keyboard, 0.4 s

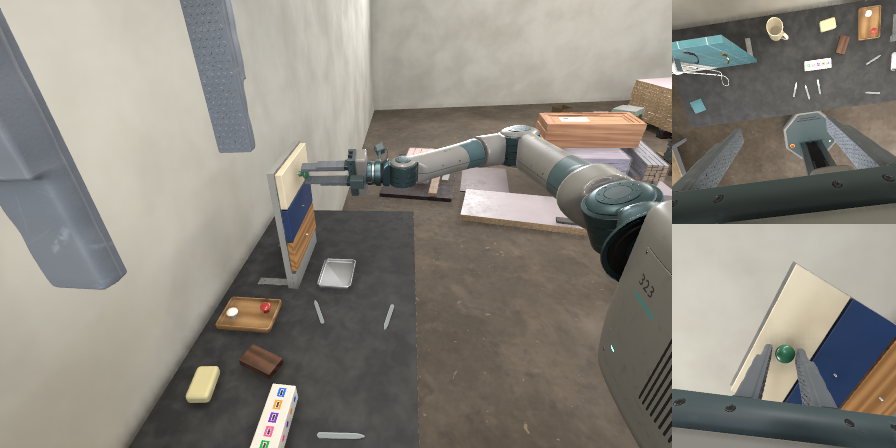R -109 380 916, -99 0 16, 6 94 34, 37. L -86 66 172, 0 100 0, 16 0 99, 128. Base. Camera 691, -4 51 86, 100 8 0

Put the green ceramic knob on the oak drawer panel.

R> a1 k47 j8
